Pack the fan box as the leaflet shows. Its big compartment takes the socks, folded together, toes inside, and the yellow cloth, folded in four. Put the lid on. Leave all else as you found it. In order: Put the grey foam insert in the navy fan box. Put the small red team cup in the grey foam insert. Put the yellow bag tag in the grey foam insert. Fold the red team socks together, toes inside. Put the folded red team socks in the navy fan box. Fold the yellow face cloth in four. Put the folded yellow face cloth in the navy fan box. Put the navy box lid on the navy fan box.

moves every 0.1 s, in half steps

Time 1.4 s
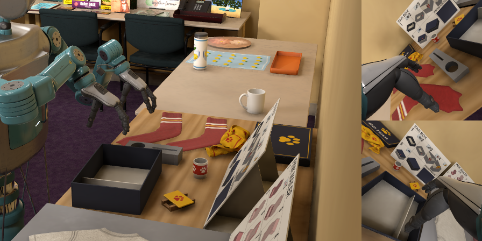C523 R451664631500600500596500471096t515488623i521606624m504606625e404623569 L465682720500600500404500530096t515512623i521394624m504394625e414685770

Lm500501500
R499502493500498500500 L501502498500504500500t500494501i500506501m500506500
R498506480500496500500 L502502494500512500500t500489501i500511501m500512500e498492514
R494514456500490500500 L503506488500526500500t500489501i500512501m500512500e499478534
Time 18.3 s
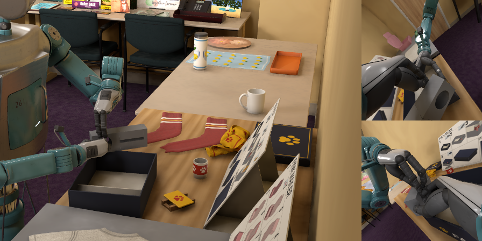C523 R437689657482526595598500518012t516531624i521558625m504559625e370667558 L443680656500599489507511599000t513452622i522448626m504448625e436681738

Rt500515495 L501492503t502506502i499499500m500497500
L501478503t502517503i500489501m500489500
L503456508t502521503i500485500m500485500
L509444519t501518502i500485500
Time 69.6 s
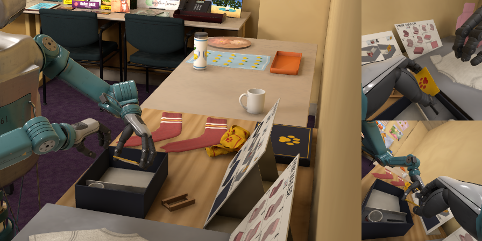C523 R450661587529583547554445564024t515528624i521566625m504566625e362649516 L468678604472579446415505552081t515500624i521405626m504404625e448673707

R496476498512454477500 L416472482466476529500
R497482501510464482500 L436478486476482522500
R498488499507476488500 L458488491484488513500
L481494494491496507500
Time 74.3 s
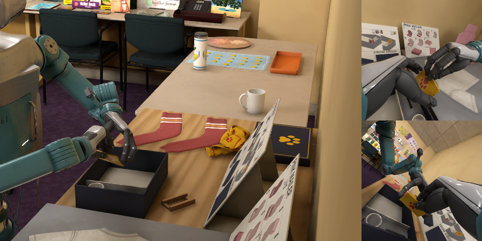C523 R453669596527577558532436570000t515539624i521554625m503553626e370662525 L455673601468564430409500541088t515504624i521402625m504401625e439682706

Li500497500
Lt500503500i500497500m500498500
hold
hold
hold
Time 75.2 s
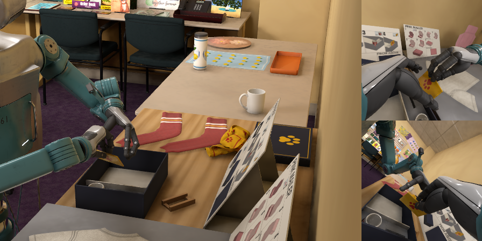C523 R453668596527577558532436570000t515539624i521554625m503553626e370662525 L457669605468564430409500541096t515509624i522397625m504397625e441679710

R499486491493498501500 L534466568512504492500
R505488493484494506500 L538484574521510485500
R520502508469490511500e550450504 L542504576531516478500
R534520523459488515500e577442519 L546520576538518477500
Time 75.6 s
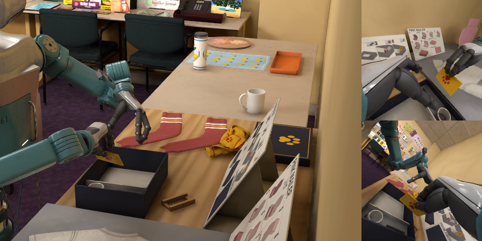C523 R454667595522584550531446578000t515539624i522553625m504553626e375656525 L465665621472577442412503547096t515509624i522397625m504397625e446669721

R543530533452486517500e590442538 L546528578541518474500
R546536536450484516500e594444554 L546528578539518473500
R545536538450484516500 L544526577539518473500
R541536537453486515500 L544528577541518474500
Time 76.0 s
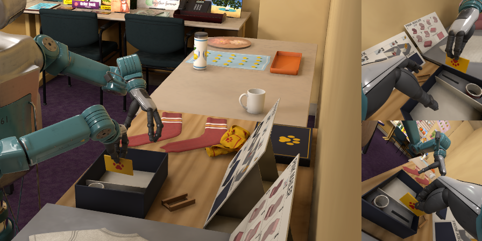C523 R463675601507598519526480594000t515539624i522553625m504553626e394644536 L475672638482594470419504559096t515509624i522397625m504397625e447660731

R532528526463490511500 L543528574539518473500
R519518517475494507500 L539526568537516474500
R508508508 L529518551527512481500
L518512534518508488500
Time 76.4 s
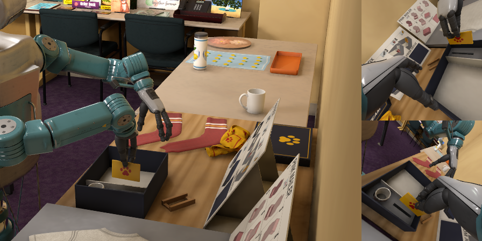C523 R467679604500600500522500598000t515539624i522553625m504553626e404639546 L484677653497600496427501569096t515509624i522397625m504397625e446655736

L508506516509504493500
hold
hold
Rm501493496 L501500498
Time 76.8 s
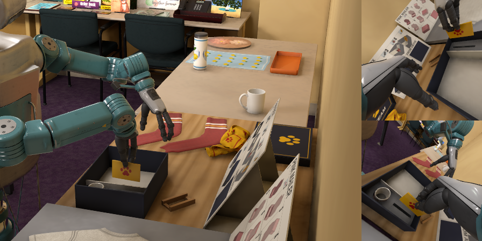C523 R468679604500600500522500598000t515539624i522553625m504553626e404639546 L485678655500600500428500570096t515509624i522397625m504397625e446654737

hold
hold
hold
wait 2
R499510502498498495500
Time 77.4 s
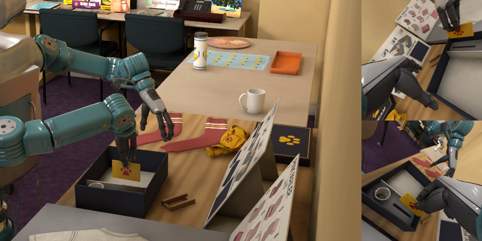C523 R467679604500600500522500598000t515539624i522553625m505552625e403639546 L485678655500600500428500570096t515509624i522397625m504397625e446654737

R497526503498496490500
R492544503498492484500
R490556502498490480500
R493554501498492484500
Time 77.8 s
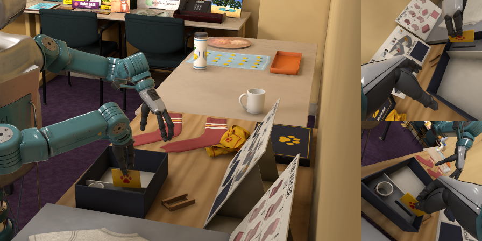C523 R467687605511599499517499599000t515539624i522553625m505552625e401644543 L485678655500600500428500570096t515509624i522397625m504397625e446654737

R496542500499496491500
R497524501
R495512502
R497508501501500503500
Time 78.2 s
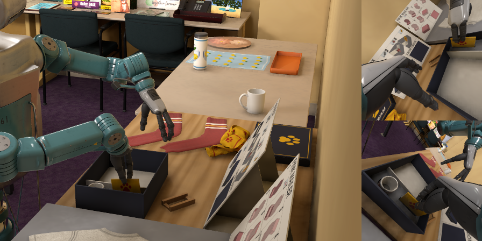C523 R466693605515599499515499599000t515539624i522553625m505552625e399648542 L485678655500600500428500570096t515509624i522397625m504397625e446654737

R500508500501500507500
R507508499504500512500
R509508499504500517500
R510514498502500516500e517494527
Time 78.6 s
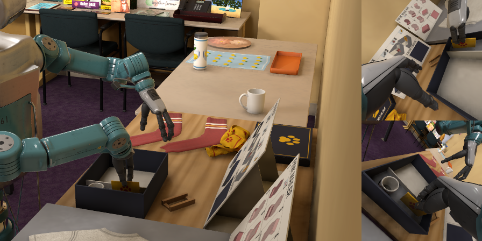C523 R466695605507600501515498599000t515539624i522553625m505552625e401648546 L485678655500600500428500570096t515509624i522397625m504397625e446654737

R510520498502500512500e514498523
R507528499
R503534499
R500528500
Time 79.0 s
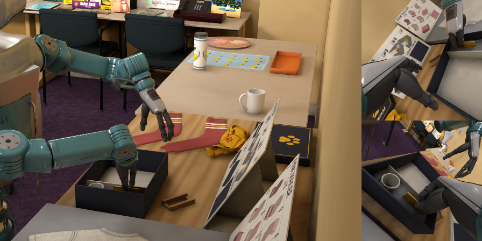C523 R468701604501600502515498599000t515539624i522553625m505552625e402650549 L485678655500600500428500570096t515509624i522397625m504397625e446654737

R500518500
R500510500
hold
R500500500
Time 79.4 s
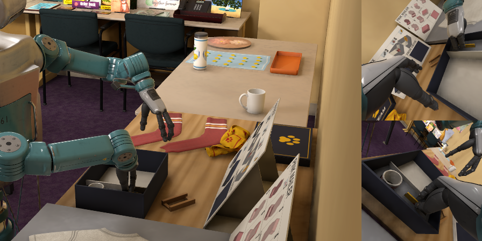C523 R468703604502600502515498599000t515539624i522553625m505552625e402651550 L485678655500600500428500570096t515509624i522397625m504397625e446654737

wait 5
Rt500506498i499496498m500497498
Rt500499500i500499500m500499500
Ri500501500m500501500
Rt500499500i500502500m500502500
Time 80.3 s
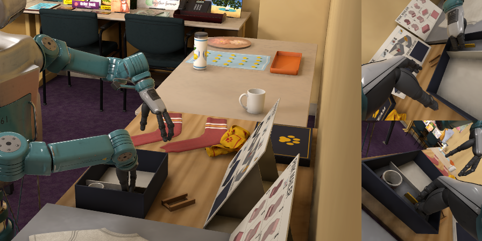C523 R468703604502600502515498599002t516537625i521554625m505553626e402651550 L485678655500600500428500570096t515509624i522397625m504397625e446654737

Rt500499500i500502500m500502500
Rt500498500i500503500m500503500
Rt500495500i500505500m500507500
Rt500496500i500505500
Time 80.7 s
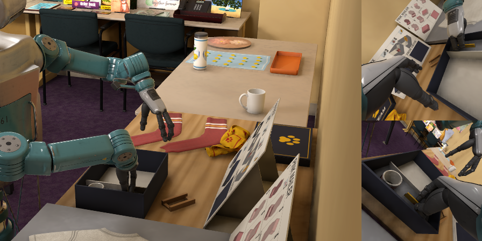C523 R468703604502600502515498599008t515535625i521558625m505557625e402651550 L485678655500600500428500570096t515509624i522397625m504397625e446654737

hold
hold
R501500503
Rm499501500
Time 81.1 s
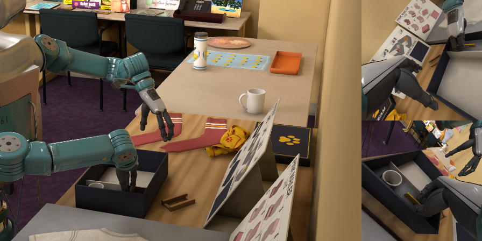C523 R468703605502600502515498599013t515532625i521561625m505560625e402651550 L485678655500600500428500570096t515509624i522397625m504397625e446654737

R501500503m499502500
R501500503
R500502504
Rm500502501
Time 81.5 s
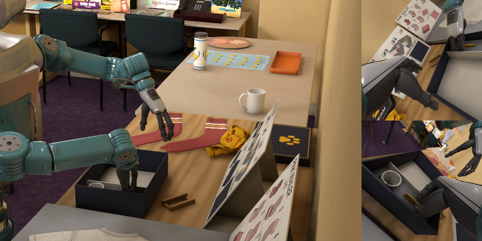C523 R468703605502600502515498599014t515532625i521561625m504561625e402651550 L485678655500600500428500570096t515509624i522397625m504397625e446654737

R499500502
R500496500
R500484500m500502501
R500466500
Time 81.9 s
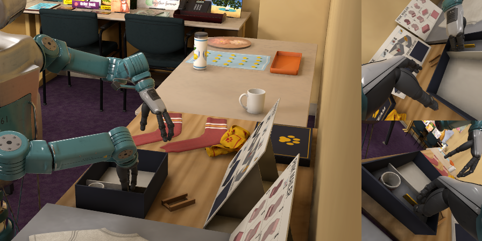C523 R468701605502600502515498599015t515532625i521561625m504563626e403650550 L485678655500600500428500570096t515509624i522397625m504397625e446654737

R500446500m500499500
R500428500
R500428500e508458490
R500444500
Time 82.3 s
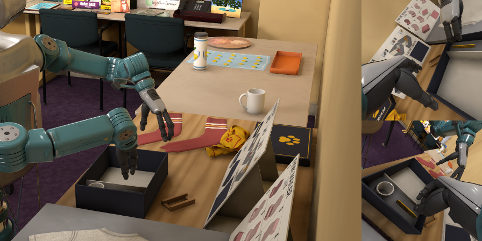C523 R468687605502600502515498599014t515532625i521561625m504562626e404644548 L485678655500600500428500570096t515509624i522397625m504397625e446654737

R500468500
R500486500
hold
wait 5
R500502500 L500502500
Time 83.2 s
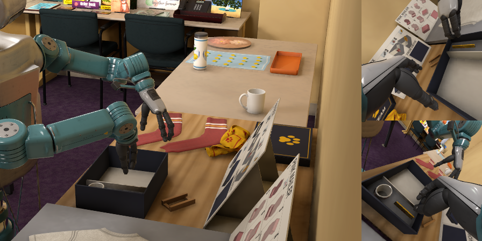C523 R468684605502600502515498599014t515532625i521561625m504562626e404641548 L485678655500600500428500570096t515509624i522397625m504397625e446654737

Re500496506 L500504500e497490503
R500502500e495490511 Le492484503
Re494482515 Le488478502
Re492480518 Le487478501
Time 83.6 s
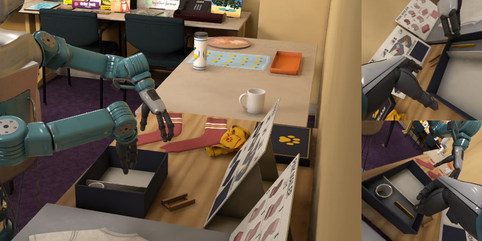C523 R468685605501600502515498599014t515532625i521561625m504562626e403639549 L485678655500600500428500570096t515509624i522397625m504397625e444651738

Re492480518 L500502500e487478501
R500500500e494482515 L500500500e489480500
Re497486512 L500498500e491486501
L500498500e496492500
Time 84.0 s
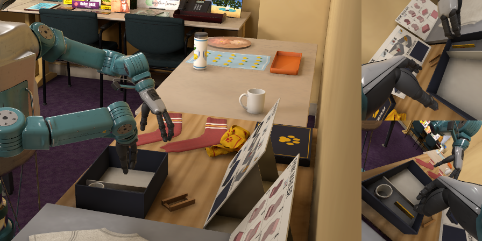C523 R468684605502600502515498599014t515532625i521561625m504562626e402636552 L485678655500600500428500570096t515509624i522397625m504397625e442647738

hold
hold
hold
hold
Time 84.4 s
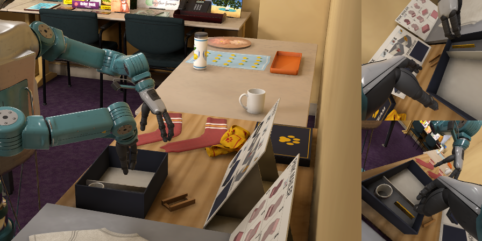C523 R468685605502600502515498599014t515532625i521561625m504562626e402635552 L485678655500600500428500570096t515509624i522397625m504397625e441647738

hold
R497500501500506500500t500497500i500503500m500503500 L503504503500508500500t500496500i500503500m500503500
R493504501499516502500t500491500i500509500m500508500 L507510509502518501500t500491500i500508500m500509500
R487508505499530502500t500489500i500511500m500511500 L512516518502532501500t500488500i500512500m500512500
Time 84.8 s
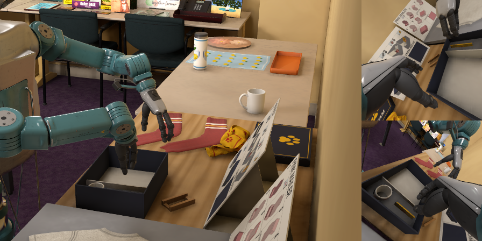C523 R467685606501600501520498598021t515529625i521565625m504565626e401636551 L486679656500600500433500574088t515504624i521402626m504401625e441646739

R481512505499540502500 L515522526500546500500t500489500i500511500m500512500
R475514507500548500500 L520526530500554500500t500488500i500511500m500512500
R475516509500550500500 L524528532500556500500t500487500i500511500m500512500
R475514509501552503500e477494467 L524528532500556500500t500488500i500511500m500512500
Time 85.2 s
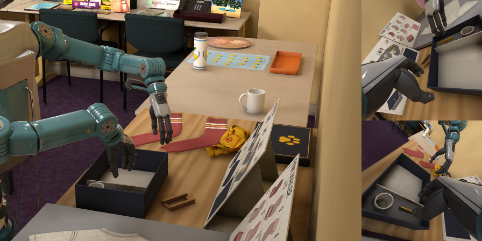C523 R463688607501600500550499586037t515521625i521573625m504573626e395637542 L489684662500600501463499593057t515489624i521417626m504417625e440644741

R475514509501552503500 L522528531500558500500t500499500i500503500m500504500
R477514508501550503500 L520526530500556500500t501497500i500502500m500501500
R479512509501546503500 L521524528500552500500t501500500i500503500m500502500
R484510506499536502500 L515518521500540500500t500496500i500505500m500505500
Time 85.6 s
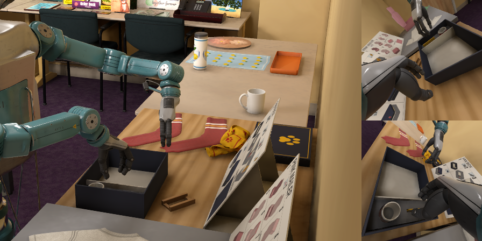C523 R458690609500600500577500564037t515521625i521573625m504573626e392637539 L494690668499600500501500600046t515484625i521422626m504422625e443646736

R490506504500524500500 L509512515500528500500t500496500i500505500
R495502502500512500500 L505506509501514498500i500502500m500501500
R498500499 Lt500492499i500505499m500502499
Lt500499500i500501500m500501500
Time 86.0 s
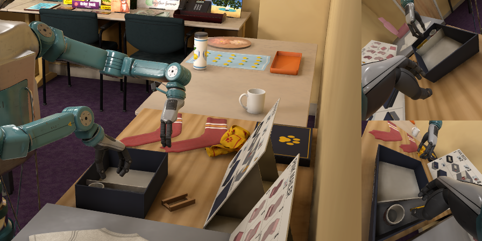C523 R456691609500600500584500554037t515521625i521573625m504573626e391639539 L495691670500600500514500599037t515479624i521427625m504427625e445647733

R500500500500500500500
hold
Lt500501500
B500502500
B500509500
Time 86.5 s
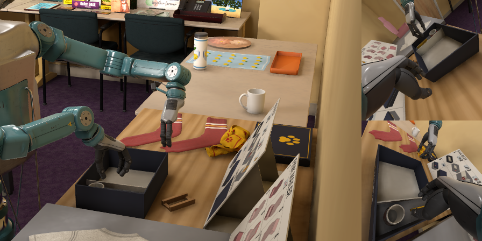C523 R456691610500600500584500554037t515521625i521573625m504573626e391639539 L496691670500600500514500599037t515479624i521428626m504427625e445647734

L500500500 B500517500
B500526500
B500535500
B500542500
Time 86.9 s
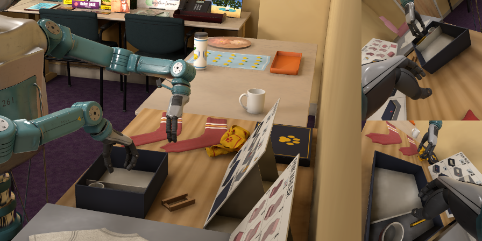C523 R462691621500600500584500554037t515521625i521573625m504573626e395639549 L501691682500600501514499599037t515479624i521428626m504427625e449647744

B499549500
B499555500
B500560500
B500563500
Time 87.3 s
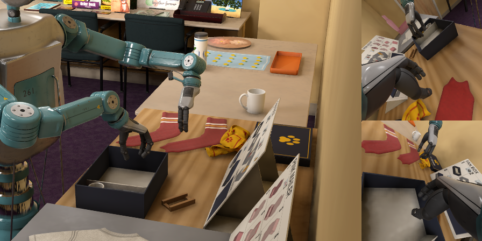C523 R472691644500600500584500554037t515521625i521573625m504573626e405639570 L511691705500600500514500599037t515479624i521428626m504427625e459647765

B500566500
B500568500
B500569499
B500568499
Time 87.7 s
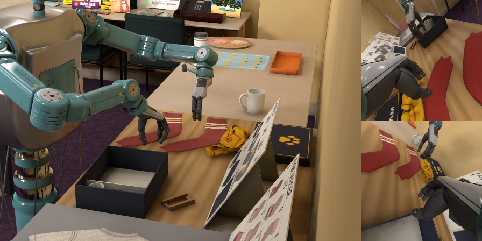C523 R484691672500600500584500554037t515521625i521573625m504573626e417639598 L523691732500600500514500599037t515479624i521428626m504427625e471647792

B500566500
B500563500
B499559500
B499553500
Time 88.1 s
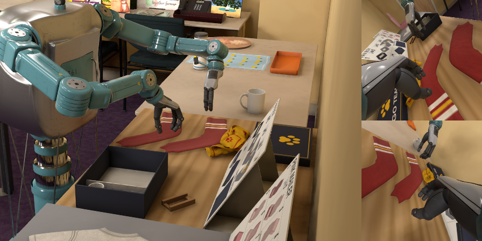C523 R495691697500600500584500554037t515521625i521573625m504573626e428639623 L534692757500600500514500599037t515479624i521428626m504427625e482647818

B500547500
B500540500
B500533500
B500525500
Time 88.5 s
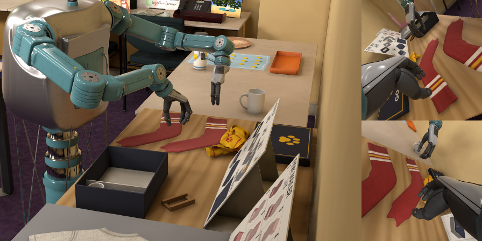C523 R502691712500600500584500554037t515521625i521573625m504573626e436639640 L541691772500600500514500599037t515479624i521428626m504427625e490647835

B500516500
B500507500
hold
hold
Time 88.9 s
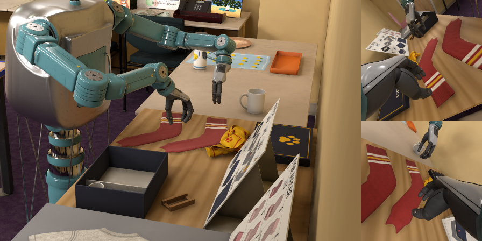C523 R503691714500600500584500554037t515521625i521573625m504573626e438639644 L542691775500600500514500599037t515479624i521428626m504427625e492647839

hold
hold
hold
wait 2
R500512500 L500512500
